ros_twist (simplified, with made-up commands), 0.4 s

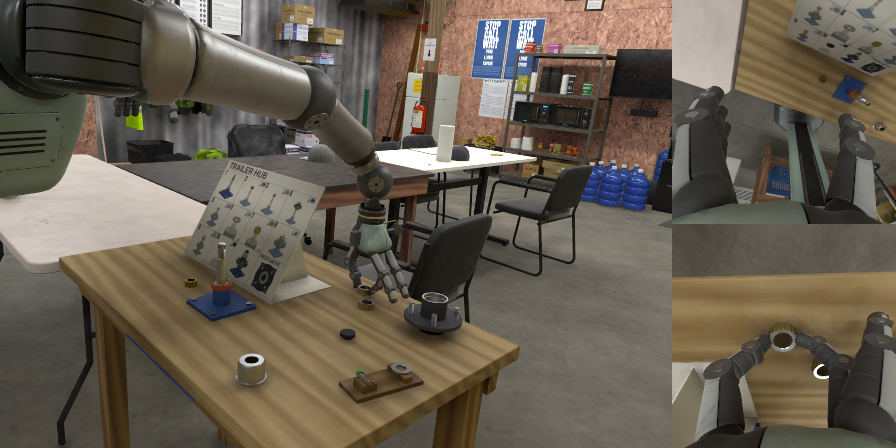R 698 -271 20, 0 0 -100, -23 -97 0, 26, tips 0 -24 145, 23 93 137, 0 20 146, -23 96 135. L 521 206 356, 0 0 -100, 0 -100 0, 126, tips 0 76 145, 23 -74 147, 0 -74 147, -23 -74 147. Base. Camera -287 -749 459, 84 48 -27, 51 -86 6

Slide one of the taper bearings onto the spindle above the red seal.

right_twist: {linear: {x: -0.001, y: 0.002, z: 0.004}, angular: {x: 0.00, y: 0.00, z: 0.00}}
right_gripper: {position: 0.012}
right_thumb: {thumb_x: 0.000, thumb_y: 0.000, thumb_z: 0.000}
right_index: {index_x: 0.000, index_y: -0.005, index_z: 0.003}
right_middle: {middle_x: 0.000, middle_y: 0.000, middle_z: 0.000}
right_ring: {ring_x: 0.000, ring_y: -0.021, ring_z: 0.012}
left_twist: {linear: {x: 0.000, y: 0.000, z: 0.000}, angular: {x: 0.00, y: 0.00, z: 0.00}}
left_gripper: {position: 0.126}
left_thumb: {thumb_x: 0.000, thumb_y: 0.000, thumb_z: 0.000}
left_index: {index_x: 0.000, index_y: 0.000, index_z: 0.000}
left_middle: {middle_x: 0.000, middle_y: 0.000, middle_z: 0.000}
left_ring: {ring_x: 0.000, ring_y: 0.000, ring_z: 0.000}
cmd_vel: {linear: {x: 0.000, y: 0.000}, angular: {z: 0.000}}
